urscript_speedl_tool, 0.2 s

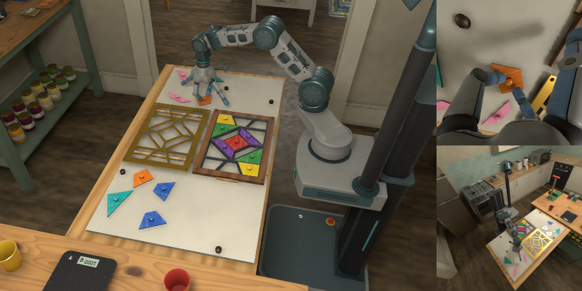R -63 1003 1352, 0 100 0, -61 0 -79, 26, tips 0 -22 158, 124 0 138, 0 22 157, -124 0 138. Base. Camera 1894, 0 70 72, 100 0 0

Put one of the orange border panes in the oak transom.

speedl(in_tool([-0.002, -0.001, 0.041, 0.00, 0.00, 0.00]), a=5)
rq_move(214)
set_thumb([0.000, 0.000, 0.000])
set_index([0.000, 0.000, 0.000])
set_middle([0.000, 0.000, 0.000])
set_ring([0.000, 0.000, 0.000])
set_base([0.000, 0.000, 0.00])
